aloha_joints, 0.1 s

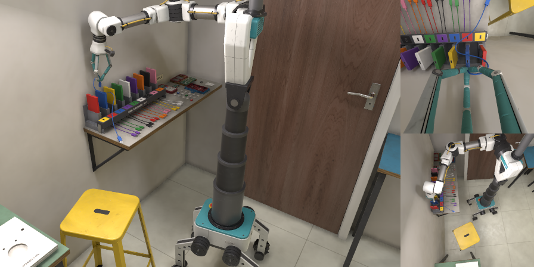R joints 86 12 -94 74 77 -83 17, 705 1 1069, 17 -7 -98, 68 73 7, 0, tips 0 -4 201, 4 5 200, -5 1 200. Torso joints 522. Base. Camera -278 1326 1737, 27 -81 -52, -94 -34 4
[1.501, 0.201, -1.641, 1.289, 1.344, -1.456, 0.302, 0.00, 0.000, -0.004, 0.201, 0.004, 0.005, 0.200, -0.005, 0.001, 0.200, 0.522, 0.000, 0.000, 0.000]

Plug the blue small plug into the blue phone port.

[1.480, 0.172, -1.631, 1.220, 1.353, -1.469, 0.383, 0.21, 0.000, 0.020, 0.189, -0.024, -0.013, 0.185, 0.024, -0.014, 0.185, 0.522, 0.000, 0.000, 0.000]
